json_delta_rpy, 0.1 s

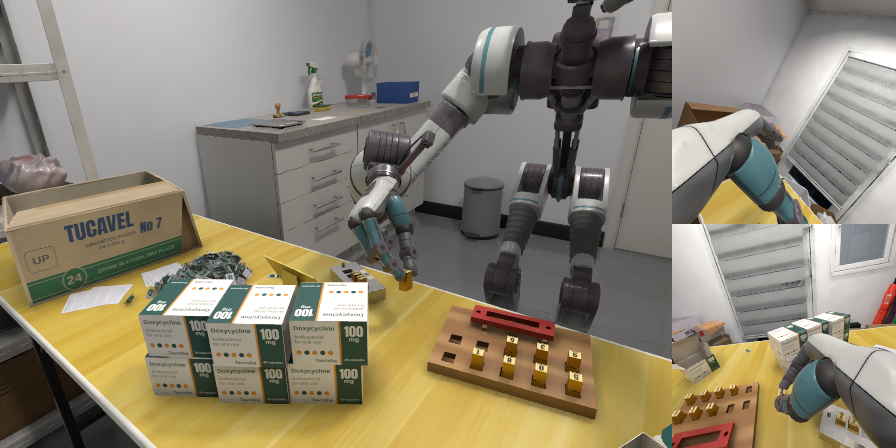R 844 -158 90, 28 60 -75, 94 -33 9, 0, tips 21 44 153, 24 74 154, 9 55 79. L 702 122 468, 76 -48 -44, -59 -79 -15, 119, tips 21 14 152, 30 -130 154, 6 -130 154. Camera 1383 66 396, -78 -50 -37, -52 85 -5

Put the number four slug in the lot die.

{"right": {"position": {"x": -7.1, "y": -15.8, "z": -0.6}, "rotation": {"roll": 1.5, "pitch": -1.9, "yaw": -3.6}}, "left": {"position": {"x": 0.0, "y": -0.2, "z": 0.0}}}
